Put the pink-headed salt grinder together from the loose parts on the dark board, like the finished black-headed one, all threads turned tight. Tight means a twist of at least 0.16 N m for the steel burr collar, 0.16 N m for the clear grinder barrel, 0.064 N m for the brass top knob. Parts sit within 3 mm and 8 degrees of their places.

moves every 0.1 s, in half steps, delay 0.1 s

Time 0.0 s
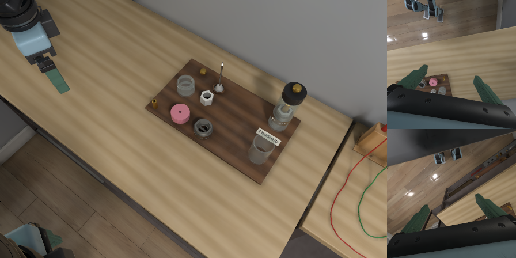C562 R454613250500600500449500586110e500577190 L427617348500600500449500586110e351572338

hold
Re505510507
Re511528520
Re514538528
Re513542530
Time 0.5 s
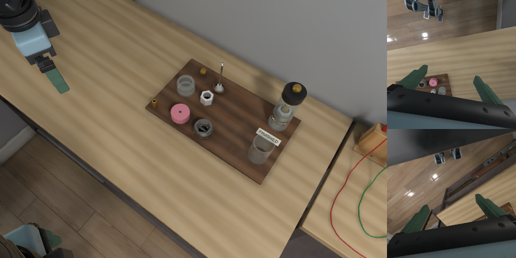C562 R454613250500600500449500586110e502579192 L427617348500600500449500586110e351572338

hold
hold
hold
hold
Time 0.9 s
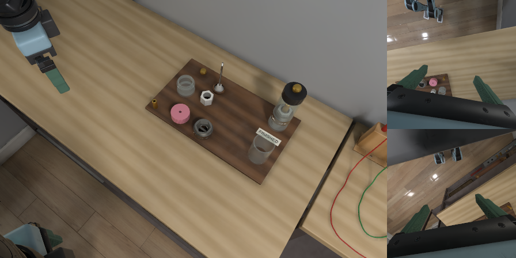C562 R454613250500600500449500586110e503585196 L427617348500600500449500586110e351572338

hold
B501500499
B509500494
B522500483
B538500472
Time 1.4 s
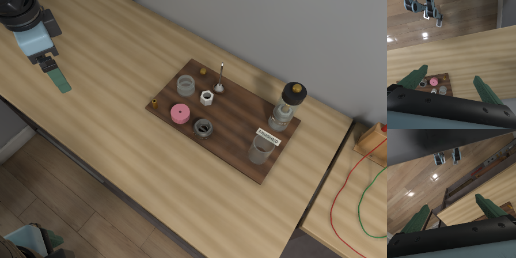C562 R457612250501600500450500587110e506585195 L432616348501600500451500587110e357572341

B549499464
B555499460
B555499459
B549499464
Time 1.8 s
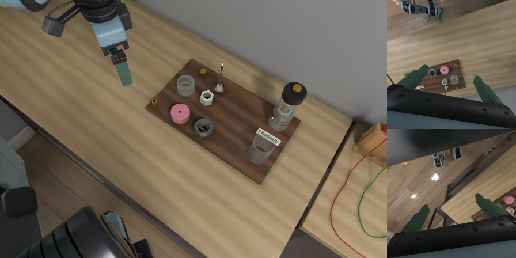C562 R479613253500600500460500591110e519585194 L465617354500600500460500592110e383572351

B538499472
B523500482
hold
hold
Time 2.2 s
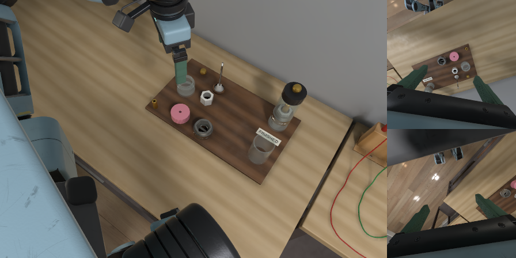C562 R496613253499600500467500594110e532585190 L488618355500600500467500594110e411572360

hold
hold
hold
hold
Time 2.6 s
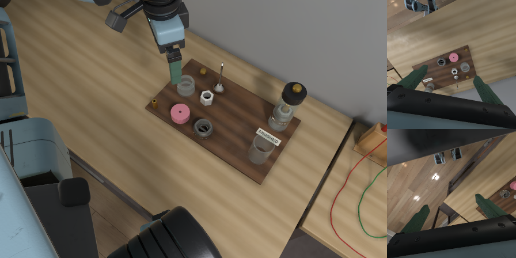C562 R494613253500600500466500594110e532585190 L486617354500600500467500594110e410572360

hold
hold
hold
hold
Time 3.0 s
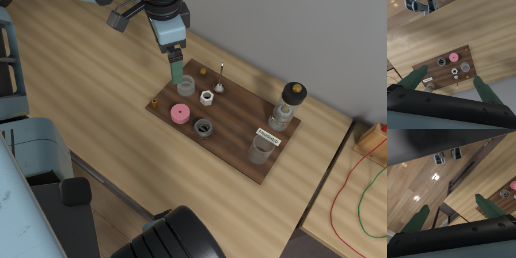C562 R494613253500600500466500594110e532585190 L486617354500600500467500594110e410572360

R502510512506510501470e498492490
R506524527512522502500e497488481
R513544549521540505500e505502483
R517562570533556507500
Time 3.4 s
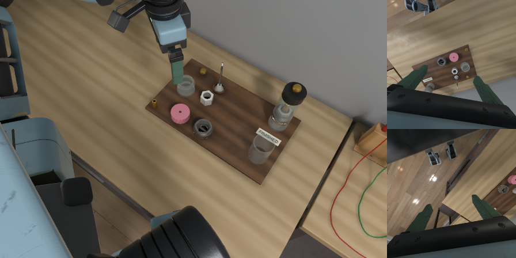C562 R495616257499600506478494597087e531583189 L486617354500600500467500594110e410572360

R521574584539566512500e524548500
R524578593542570519500
R524580595543570525500
R522578593544570529500 L500502500500502500464
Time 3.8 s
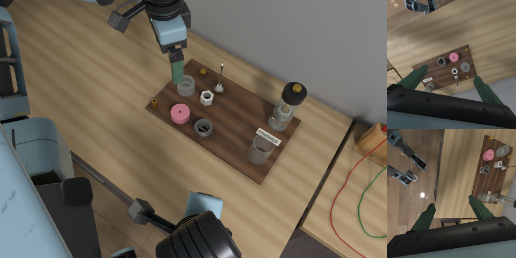C562 R500634278499593538534465587080e537595189 L486617355500600500467500594110e410572360

R522580593545568535500 L507516497500512500500
R522578591544564541500 L515536496500524500500
R522578591543560547500 L527568494500544500500
R522576591543556551500 L538596490500564500500
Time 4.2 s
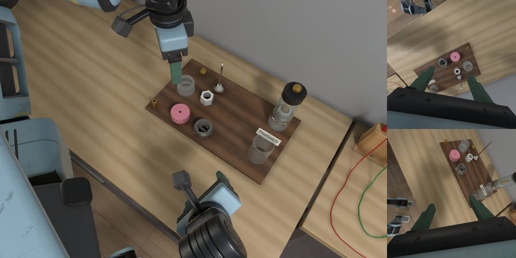C562 R505649295499578562575459552080e540607191 L489622354500600500479500598074e411573361

R521572584541548551500 L542614488500574500500
R519564574537540548500 L545618487500576500500
R517560570536534544500 L547622485500580500500
R516558565535526538500 L547620485498580500500
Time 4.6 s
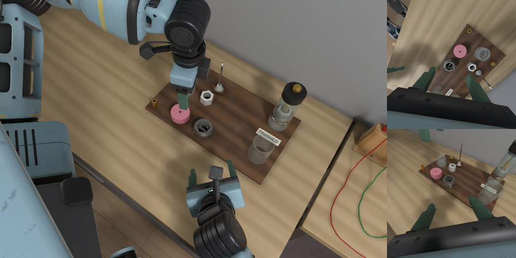C562 R509663312499557582597482514080e540634195 L498647351499600500534500594074e421580366

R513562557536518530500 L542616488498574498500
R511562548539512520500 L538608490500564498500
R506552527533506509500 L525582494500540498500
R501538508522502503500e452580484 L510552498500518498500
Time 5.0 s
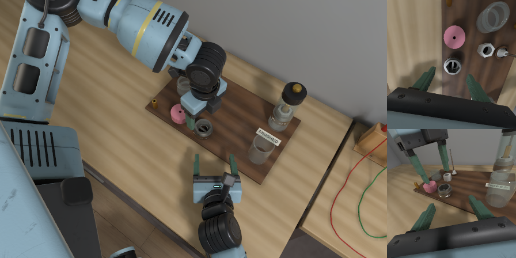C562 R512676324500533594600500500080e531662196 L506671348499600500576501565074e436588368

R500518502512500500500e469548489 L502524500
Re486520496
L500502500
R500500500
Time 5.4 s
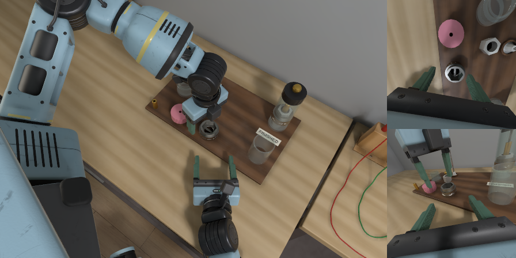C562 R512679324500526597600500500080e524672194 L507676348500600500578500562074e439590368

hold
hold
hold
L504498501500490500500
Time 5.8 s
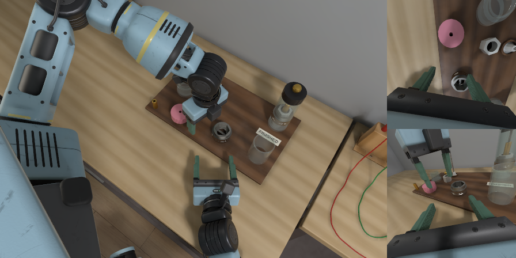C562 R512679324500526597600500500080e524673194 L507676348500600500578500562074e439590368

L508498499500476500500
L512500498500456500500
L517502497500436500500
L523502497500422500500
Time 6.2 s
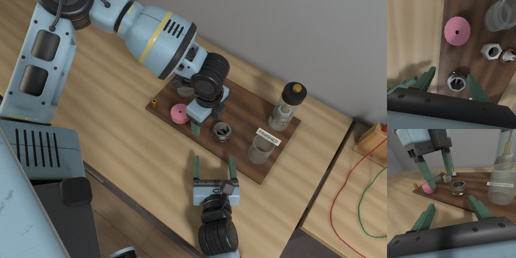C562 R512679324500526597600500500080e524673194 L509676348500600500561500579074e441589367

L525504498500416500500
L523504497500420502500e524498490
L521502497500428500500e519508497
L516502501500448500500
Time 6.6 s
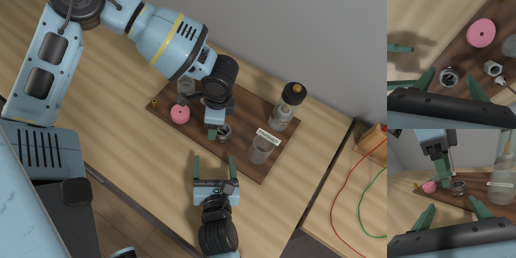C562 R512679324500526597600500500080e524673194 L514677347500600500499500600074e447588364

L508502499500468500500
L504502499500484500500
hold
hold
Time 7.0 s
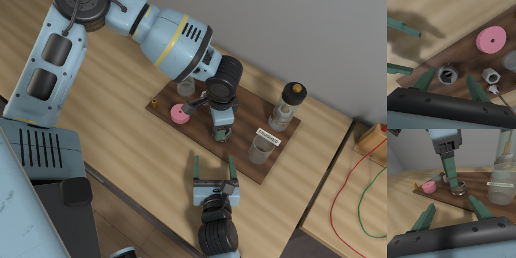C562 R512679324500526597600500500080e524673194 L516677347500600500484500599074e449587363

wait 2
L504498499500486500500e499508504
L510498500500468500500e501514506
L516500499500444500500e510512502
L521500497500428500500e514512500
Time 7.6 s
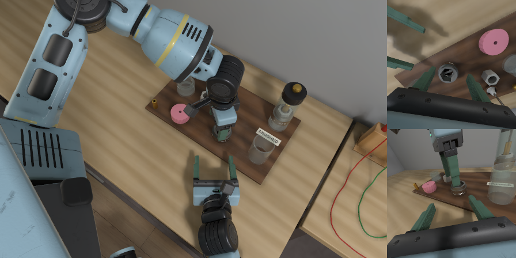C562 R512679324500526597600500500080e524673194 L517677347500600500468500595074e450589363

L519500497500438500500e514508498
L513502496500458500500e510508500
L507502497500478500500e504506501
hold
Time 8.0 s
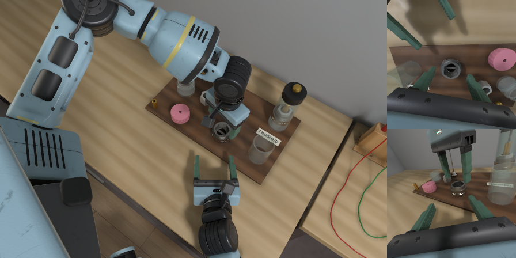C562 R512679324500526597600500500080e524673194 L520677346500600500435500576074e452591363

hold
L500498500
hold
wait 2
L498520500
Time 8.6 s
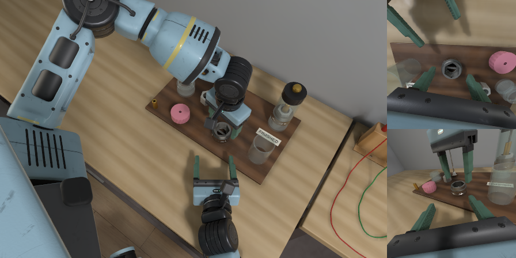C562 R512679324500526597600500500080e524673194 L521677346500600500432500573074e452591363

L498538500
L498546500
L500540500
L500524500
